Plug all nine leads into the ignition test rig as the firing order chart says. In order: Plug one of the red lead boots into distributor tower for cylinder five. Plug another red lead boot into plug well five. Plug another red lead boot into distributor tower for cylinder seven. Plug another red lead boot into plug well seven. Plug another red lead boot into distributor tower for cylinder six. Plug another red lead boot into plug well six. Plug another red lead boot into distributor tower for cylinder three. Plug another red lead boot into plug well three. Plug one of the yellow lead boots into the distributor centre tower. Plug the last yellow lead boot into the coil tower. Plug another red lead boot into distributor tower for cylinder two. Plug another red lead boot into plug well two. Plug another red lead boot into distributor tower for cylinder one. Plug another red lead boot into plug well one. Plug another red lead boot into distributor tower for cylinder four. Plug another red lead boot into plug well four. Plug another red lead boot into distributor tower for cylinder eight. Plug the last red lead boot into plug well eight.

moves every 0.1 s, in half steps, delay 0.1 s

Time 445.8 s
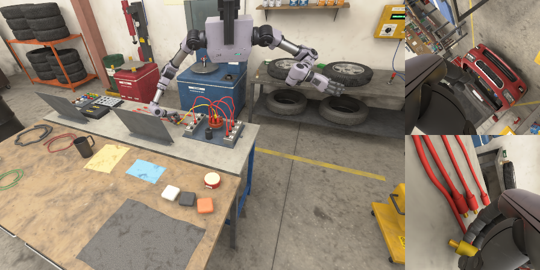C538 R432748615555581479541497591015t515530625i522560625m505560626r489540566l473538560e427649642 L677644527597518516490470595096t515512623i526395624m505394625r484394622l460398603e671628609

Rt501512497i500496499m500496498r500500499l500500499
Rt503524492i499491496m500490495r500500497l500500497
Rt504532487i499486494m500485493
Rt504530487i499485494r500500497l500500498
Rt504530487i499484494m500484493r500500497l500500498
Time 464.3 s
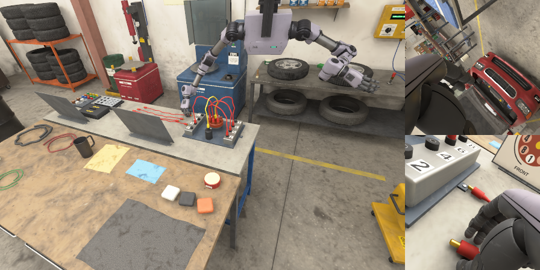C538 R454751649517598489468494405030t516524624i522569625m505569625r489540566l473538559e504648692 L726644529598518500506470595096t515512623i526395624m505394625r484394622l460398603e733628611

hold
Rt499501500i500499500m500499500
Rt499504500i500496500m500495500
hold
Ri500496500m500495500
Rt499504500i500496500m500495500
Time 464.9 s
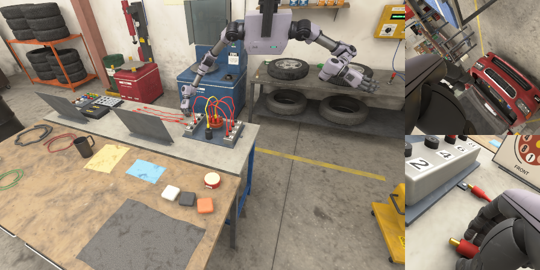C538 R454751649517598489468495405024t516526624i522565625m505564625r489540566l473538559e504648692 L726644529598518500506470595096t515512623i526395624m505394625r484394622l460398603e733628611

Rt499504500i500496500
Rt499505500i500495500m500495500
Rt499505500i500495500m500495500
Rt499506500i500495500m500501500
R504506501t499502500i500499500m500500501
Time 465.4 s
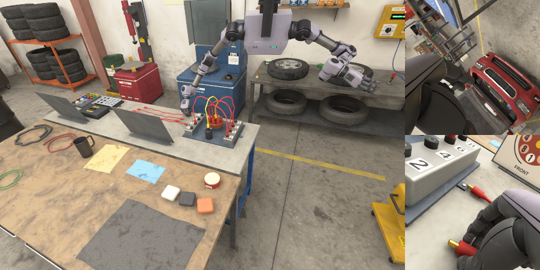C538 R454751649517598489468495405015t516529625i521559626m505559625r489540566l473538559e503648692 L726644529598518500506470595096t515512623i526395624m505394625r484394622l460398603e733628611

Rt500513496i500495498m500494498r500500499l500500499
Rt502524491i499488495m500488494r500500497l500500497
Rt503532486i499484493m500484492
Rr500500497l500500498
Ri499483493r500500497l500500498
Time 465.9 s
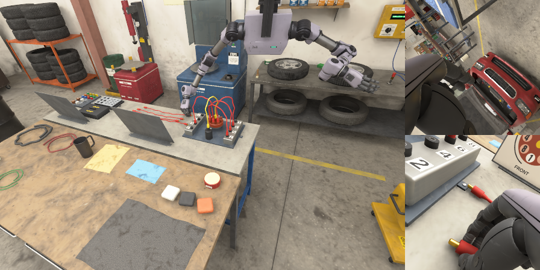C538 R454751649516598489468495405012t515532624i521559625m505558624r489540563l473538556e504649692 L726644529598518500506470595096t515512623i526395624m505394625r484394622l460398603e733628611

Rl500500498
Rr500500497l500500498
R502500500
R498482502r500501497l500501498
R496462501
